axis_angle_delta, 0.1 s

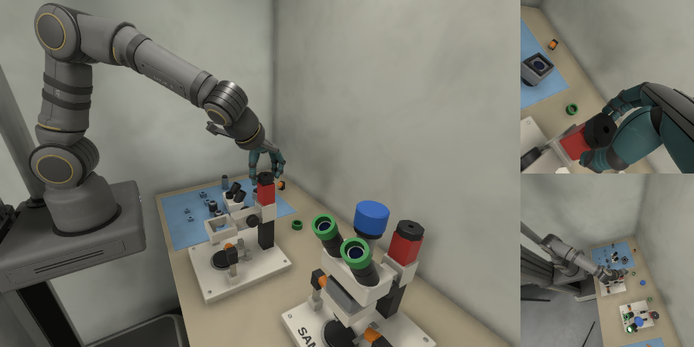R 469 -186 1016, 0 0 -100, 97 23 0, 52, tips 13 7 104, 18 72 105, 4 72 105. Base. Camera 219 -658 1284, 40 80 -44, 89 -45 -1

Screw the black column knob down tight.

position: 0.6 0.4 0.1; rotation: -0.01 -0.02 1.00 0.5; gripper: 5.2; thumb: 0.0 -0.1 0.0; index: 0.0 0.1 0.0; middle: 0.0 0.0 0.0
base: 0.0 0.0 0.0
